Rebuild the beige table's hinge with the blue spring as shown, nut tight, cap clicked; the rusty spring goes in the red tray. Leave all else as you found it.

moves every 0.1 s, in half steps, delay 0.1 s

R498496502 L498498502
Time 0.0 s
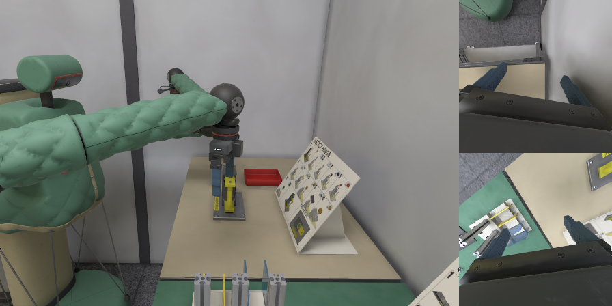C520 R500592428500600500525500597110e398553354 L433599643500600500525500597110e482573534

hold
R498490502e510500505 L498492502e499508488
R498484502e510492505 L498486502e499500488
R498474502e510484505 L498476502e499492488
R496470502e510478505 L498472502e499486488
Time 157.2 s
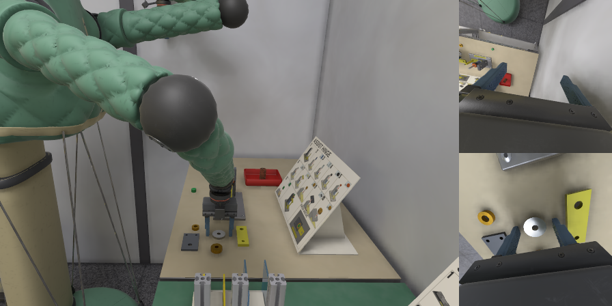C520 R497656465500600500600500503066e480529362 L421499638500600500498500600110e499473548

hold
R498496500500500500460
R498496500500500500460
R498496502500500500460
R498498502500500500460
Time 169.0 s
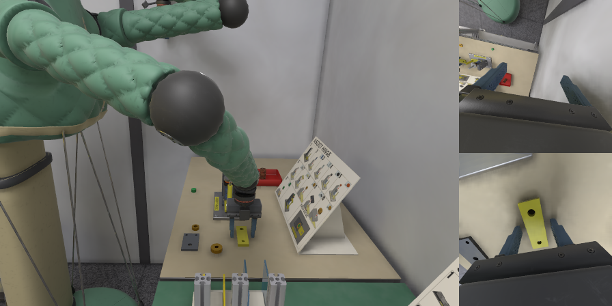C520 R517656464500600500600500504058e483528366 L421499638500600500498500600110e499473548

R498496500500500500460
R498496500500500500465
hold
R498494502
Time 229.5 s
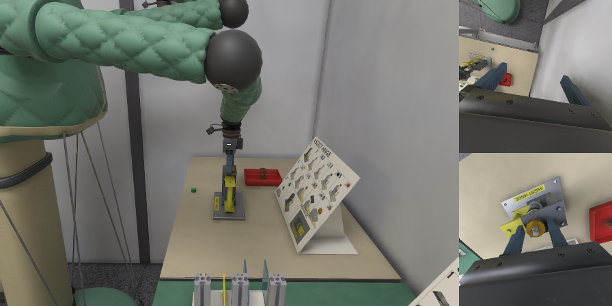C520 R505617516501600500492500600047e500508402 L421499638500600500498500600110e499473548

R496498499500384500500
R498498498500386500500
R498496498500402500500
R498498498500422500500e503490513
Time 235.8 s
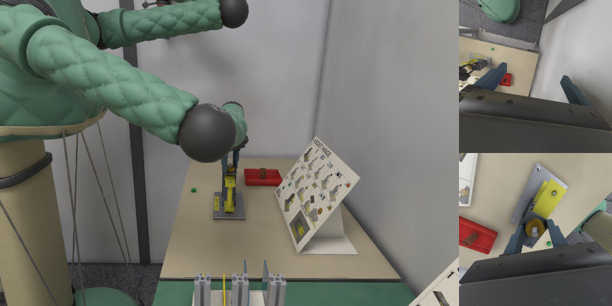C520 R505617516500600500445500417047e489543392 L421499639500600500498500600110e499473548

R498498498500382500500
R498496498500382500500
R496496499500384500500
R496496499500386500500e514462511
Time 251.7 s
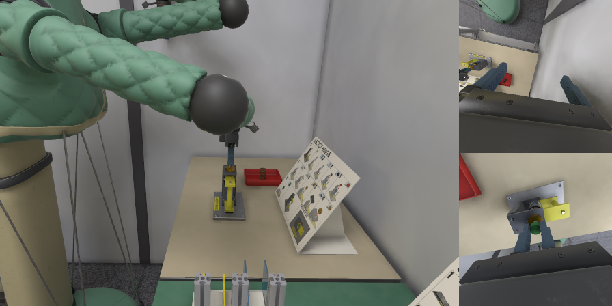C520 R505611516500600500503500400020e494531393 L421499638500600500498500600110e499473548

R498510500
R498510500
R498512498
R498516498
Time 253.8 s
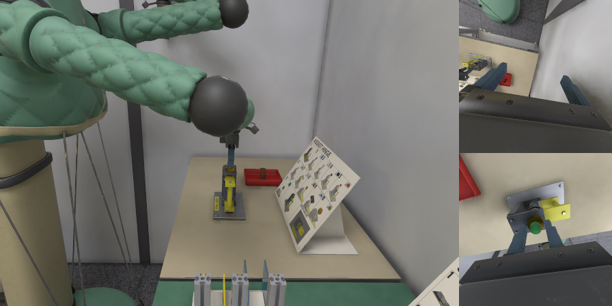C520 R506611516500600500503500400059e494532393 L421499638500600500498500600110e499473548

hold
hold
R498490498
R498474498
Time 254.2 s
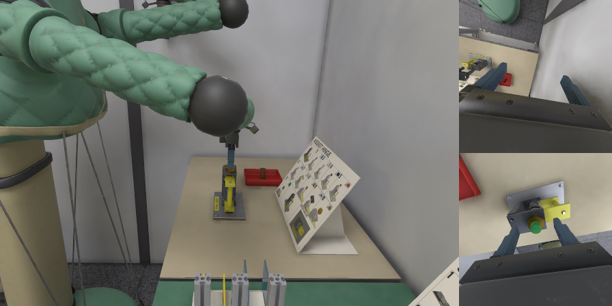C520 R505611516500600500503500400070e494531393 L421499639500600500498500600110e499473548

R497446497
R490418498
R476406499e509454496
R452414496
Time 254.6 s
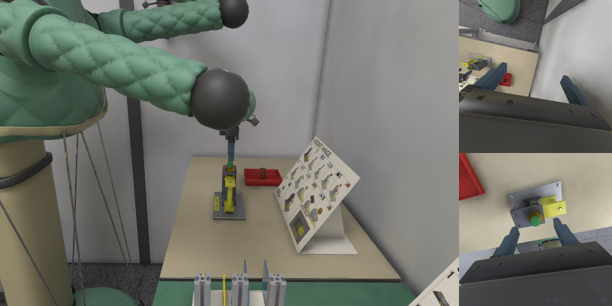C520 R505599516500600500503500400070e495524392 L421499638500600500498500600110e499473548

R427428496
R407448494500500500500
R399460494
R399468494
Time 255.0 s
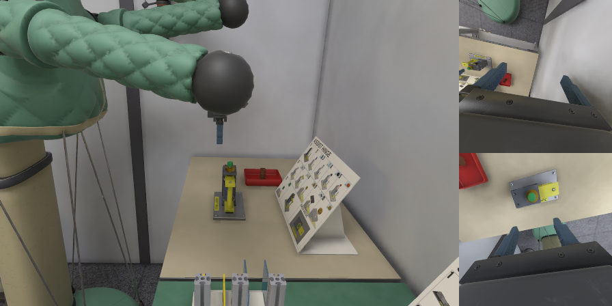C520 R489586516501600500503500400070e495520391 L421499639500600500498500600110e499473548

R411470497e503498505
R435480496e503496507
R460486495
hold
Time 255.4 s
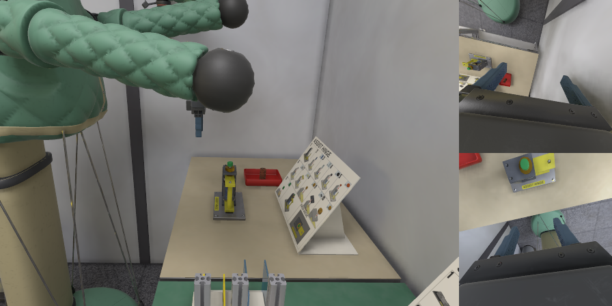C520 R474581515501600500503500400070e496519392 L421499639500600500498500600110e499473547

R494496499
hold
hold
hold
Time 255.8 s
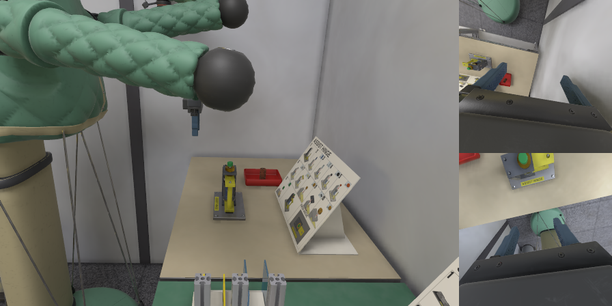C520 R473581515500600500503500400070e496519392 L421499638500600500498500600110e499473547

hold
hold
hold
hold
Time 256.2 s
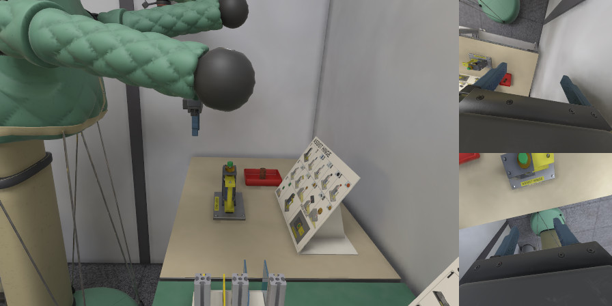C520 R472581515500600500503500400070e496519393 L421499639500600500498500600110e499473548

hold
hold
hold
hold
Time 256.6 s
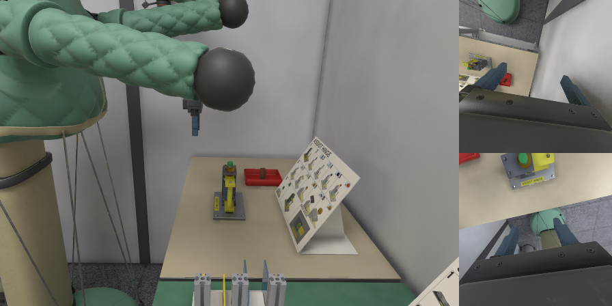C520 R472581515500600500503500400070e496519393 L421499639500600500498500600110e499473548

done
